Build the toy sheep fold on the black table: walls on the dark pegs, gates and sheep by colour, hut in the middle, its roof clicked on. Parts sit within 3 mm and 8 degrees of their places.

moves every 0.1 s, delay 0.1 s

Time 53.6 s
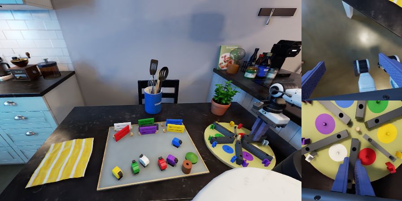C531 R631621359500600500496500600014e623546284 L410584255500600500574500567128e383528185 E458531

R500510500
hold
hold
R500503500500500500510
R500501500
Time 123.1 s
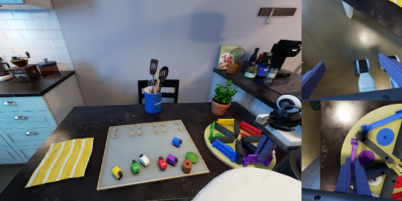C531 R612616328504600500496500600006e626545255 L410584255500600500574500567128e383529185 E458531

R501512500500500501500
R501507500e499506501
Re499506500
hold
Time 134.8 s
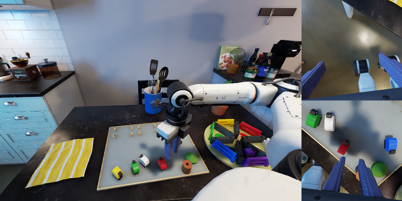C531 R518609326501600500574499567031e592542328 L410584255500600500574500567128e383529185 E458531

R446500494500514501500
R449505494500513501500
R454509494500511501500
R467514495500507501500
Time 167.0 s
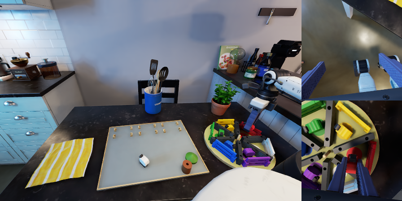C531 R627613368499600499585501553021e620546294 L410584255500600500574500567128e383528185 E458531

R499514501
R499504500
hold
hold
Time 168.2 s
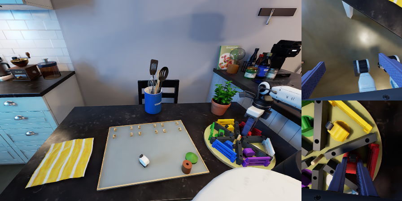C531 R627623369500600500585500553021e620547295 L410584255500600500574500567128e383528185 E458531

hold
hold
R500502500500500500510
R500500500
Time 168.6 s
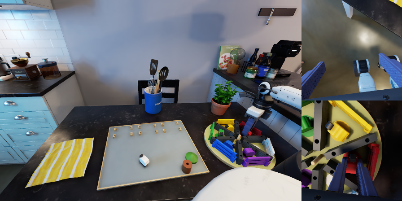C531 R628623369500600500585500553021e620547294 L410584255500600500574500567128e383528185 E458531

hold
hold
hold
hold
R500486500
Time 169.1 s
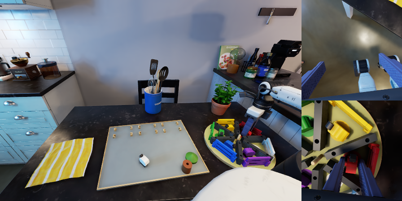C531 R627623368500600500585500553031e620547294 L410584255500600500574500567128e383528185 E458531

R499471500
R491467497e502497495
R480472494500499500507e503500493
R467481490e503502493
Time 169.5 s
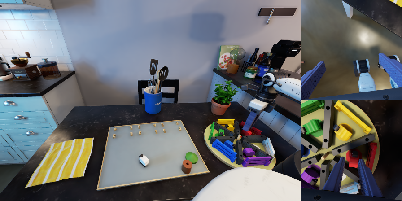C531 R626613368500600501585500553031e621546293 L410584255500600500574500567128e383528185 E458531

R456489487499499500500
R449496485499498500500
R447500484
R446501485500498501500e500501500
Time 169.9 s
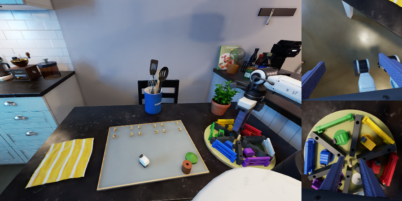C531 R605608362501600500583499555038e622546289 L410584255500600500574500567128e383528185 E458531

R446501485500497501500e498503505
R446500485499497501500e497502509
R446500485499497501500e495498514
R446501484499496501500e494499516
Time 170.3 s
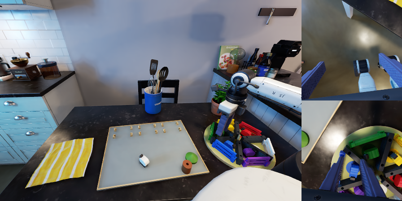C531 R581608355501600500581499559038e621546291 L410584255500600500574500567128e383528185 E458531

R446501484500496501500e490498522
R447500485500496501500e488496525
R447500485499496501500e485496528
R446500485500496501500e480496532
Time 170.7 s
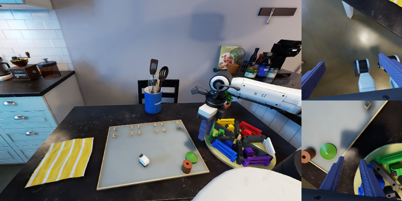C531 R558607348501600500577499563038e617545300 L410584255500600500574500567128e383528185 E458531

R447500485500497501500
R447500485500497501500
R447500485500497501500
R447501485499497500500
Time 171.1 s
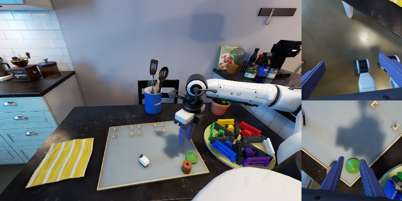C531 R537608342500600501574499567038e607543315 L410584255500600500574500567128e383528185 E458531

R447500485499497500500
R446500485500497501500
R447501485
R451505486500498501500e452495523
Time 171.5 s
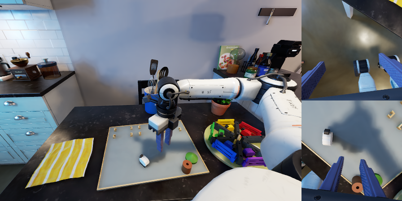C531 R511608334501600500571499570038e588540331 L410584255500600500574500567128e383528185 E458531

R456510488e456497518
R468515491e468501511 Le500502500
R482517494
R492511498
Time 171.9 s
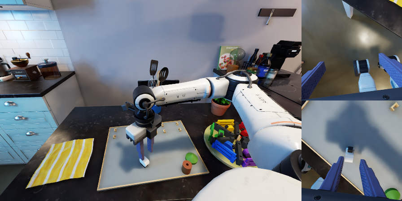C531 R495613330501600500570500571038e569540339 L410585255500600500574500567128e383529185 E458531

hold
hold
hold
R500511501500499500500
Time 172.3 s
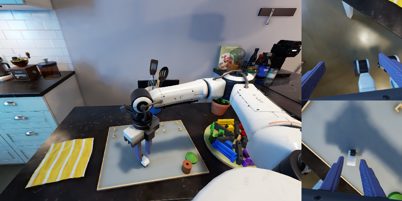C531 R493615329500600500570500571038e567540339 L410584255500600500574500567128e383528185 E458531

R500523501
R500525500
R499519500
R500510500
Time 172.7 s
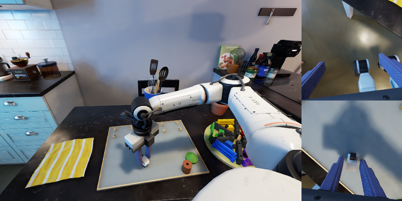C531 R493624329500600500570500572038e566543339 L410584255500600500574500567128e383528185 E458531

R500503500
hold
R500500500500500500462
hold
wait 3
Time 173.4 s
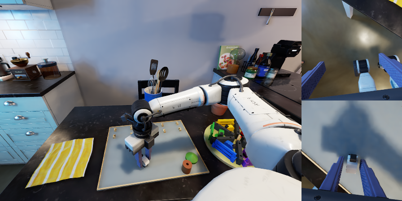C531 R493626329500600500570500572038e566544339 L410584255500600500574500567128e383528185 E458531

hold
hold
hold
R501487500
R504476501500501500500
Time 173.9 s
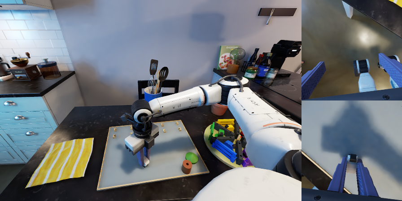C531 R493625329500600500570500572021e566544339 L410584255500600500574500567128e383528185 E458531

R516474502500504500500
R530478504500507500500
R542484506500510500500
R549490507500512500500
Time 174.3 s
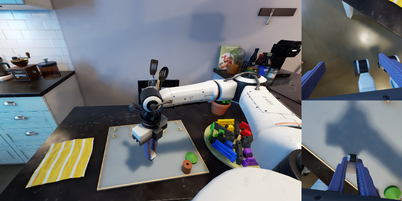C531 R500615330500600500574500568021e575541337 L410584255500600500574500567128e383528185 E458531

R552493507499513499500
R553495507499514499500
R553495507500515499500
R553495507500515499500
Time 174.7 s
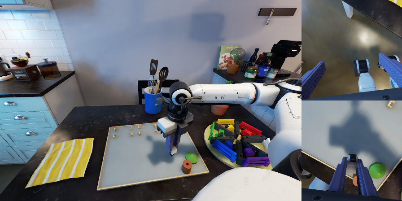C531 R525611334499600500587501549021e597542324 L410584255500600500574500567128e383528185 E458531

R552495507500515499500e536506457
R552495508500515499500e532508457
R553495508500515499500e527508457
R553495507500515499500e522507458
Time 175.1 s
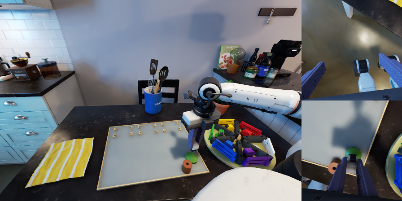C531 R548609337499600500596501528021e614544305 L410584255500600500574500567128e383528185 E458531

R552495507500516499500
R552496508500516499500
R553496508500515499500
R553495508500515499500e508505471
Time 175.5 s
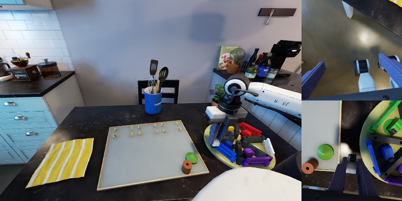C531 R569607340499600500600501507021e622547288 L410584255500600500574500567128e383528185 E458531

R553495507500515499500e505504477
R552495507500515500500e504501480
R552494508500515499500e503501484
R552495508500515499500e502492490
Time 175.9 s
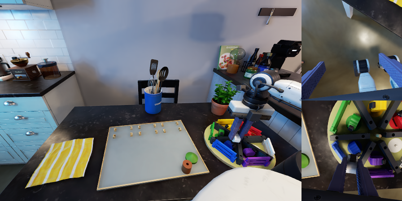C531 R592605344499600500599501484021e625548277 L410584254500600500574500567128e383528185 E458531

R553496508500514499500e502485492
R552497508501513499500e501490495
R548502507501512499500e500498499
R541510506500510499500
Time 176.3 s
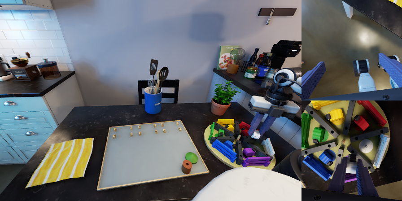C531 R615603347499600500593501463021e626544273 L410584255500600500574500567128e383528185 E458531

R526524504500506499500
R512534503501503499500
R504533502
R501526500e500508499
